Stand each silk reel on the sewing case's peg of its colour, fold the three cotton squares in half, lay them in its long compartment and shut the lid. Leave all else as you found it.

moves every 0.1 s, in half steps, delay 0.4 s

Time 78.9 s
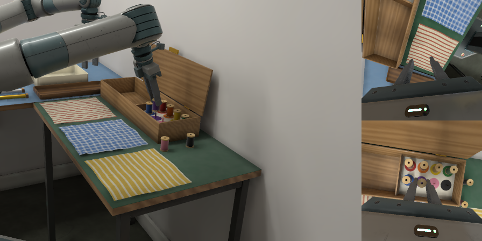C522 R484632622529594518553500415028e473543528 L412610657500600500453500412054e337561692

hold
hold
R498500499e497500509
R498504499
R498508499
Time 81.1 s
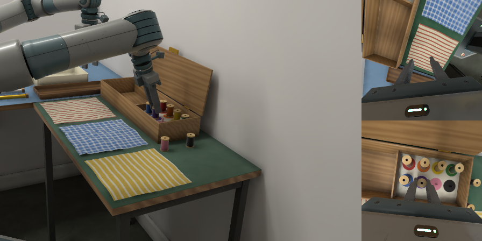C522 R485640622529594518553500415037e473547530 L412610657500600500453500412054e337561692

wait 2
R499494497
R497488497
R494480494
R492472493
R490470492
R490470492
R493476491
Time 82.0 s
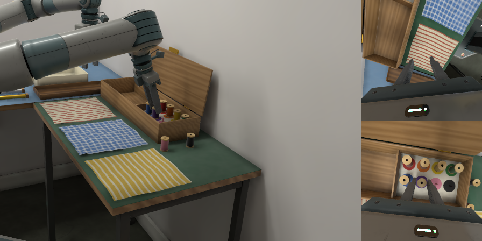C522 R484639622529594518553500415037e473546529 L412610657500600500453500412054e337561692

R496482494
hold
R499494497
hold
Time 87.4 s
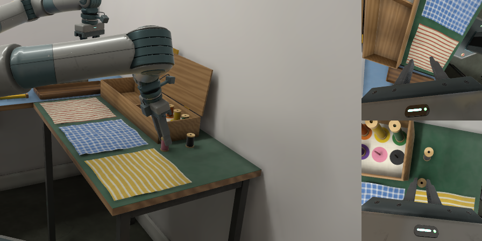C522 R496648569529594518553500415028e483549479 L412610656500600500453500412054e337561692

hold
R498492499
R498484499
R498468499
R498454499
R498440499e489464494
R499428497
R498420499
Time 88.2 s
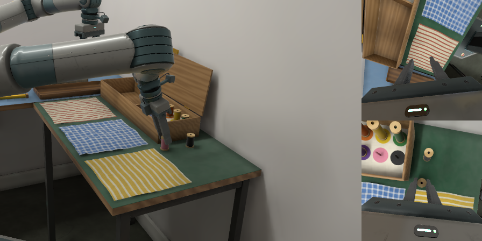C522 R496645569529594518553500415028e483548479 L412610656500600500453500412054e337561692

R498418506
R496426524
R494440547
R490462573e495478577
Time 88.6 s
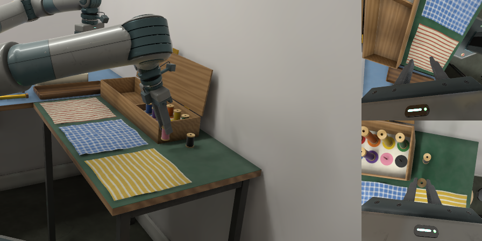C522 R496634569530594518553500415028e481541477 L412610656500600500453500412054e337561692

R489480594e495486600
R488492604500500500500e494494611
R487498606
R488498598
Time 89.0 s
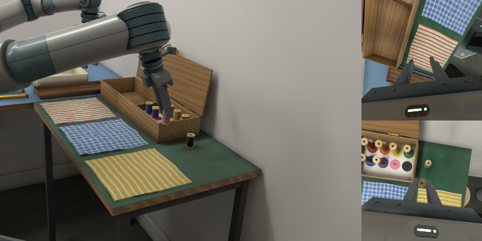C522 R496622576529594518553500415028e479535482 L412610656500600500453500412054e337561692

R489498588
R490500573
R491504560
R494516545
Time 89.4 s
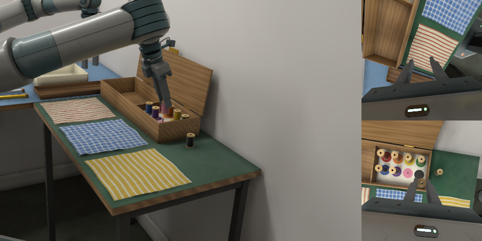C522 R494622595529594517552500415028e478535501 L412610657500600500453500412054e337561692

R495526530
R499536515
R501538504
R501532498e502516511
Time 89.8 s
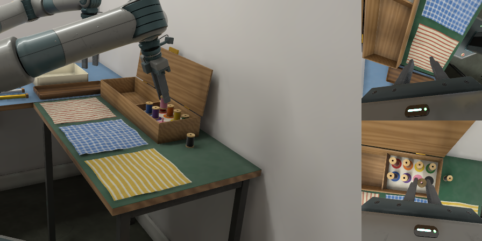C522 R492623608529594518552500415028e476537513 L412610657500600500453500412054e337561692

R499524497
hold
hold
hold
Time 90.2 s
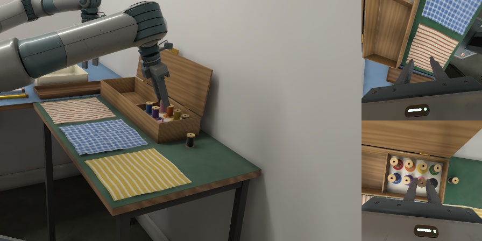C522 R492630610529594518553500415028e476541516 L412610657500600500453500412054e337561692

hold
R499498497
R499500497
R499504497
R499508497
R499510497
R501514498
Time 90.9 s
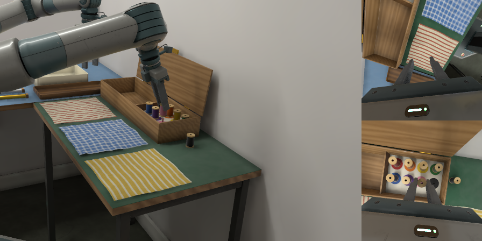C522 R492631610529594518553500415028e476541517 L412610657500600500453500412054e337561692

R499516497
R499518497
R499520497
R499520497
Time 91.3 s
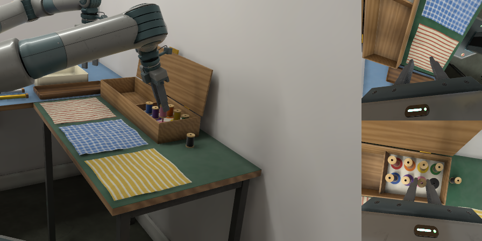C522 R492633610529594518553500415028e477542517 L412610657500600500453500412054e337561692

R499516497
R499512497
R499508497
R499506497
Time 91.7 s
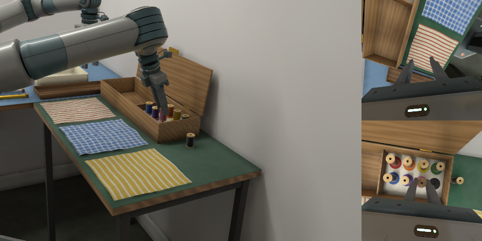C522 R492637610529594518553500415028e477544518 L412610657500600500453500412054e337561692

hold
hold
hold
R499498497500500500509
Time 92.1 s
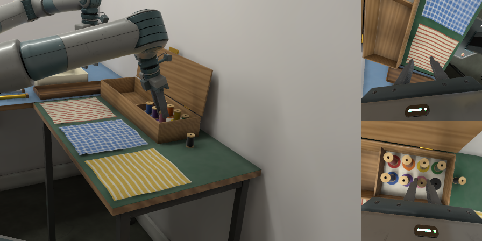C522 R492639610529594518553500415028e478545518 L412610657500600500453500412054e337561692

hold
hold
hold
hold
